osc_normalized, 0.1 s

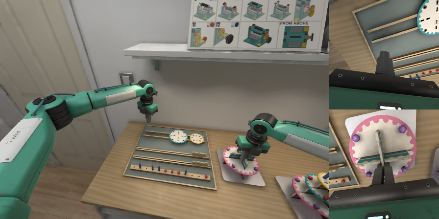R 562 -299 97, 1 0 -100, 0 -100 0, 3. L 704 196 149, -1 -1 -100, -46 -89 1, 0. Base. Camera 144 13 615, 82 13 -55, 15 -99 0

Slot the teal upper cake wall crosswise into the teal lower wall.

[0.000, 0.002, -0.008, 0.000, 0.000, 0.000, 0.99, 0.000, 0.000, 0.000, 0.000, 0.000, 0.000, 0.99, 0.000, 0.000, 0.000]
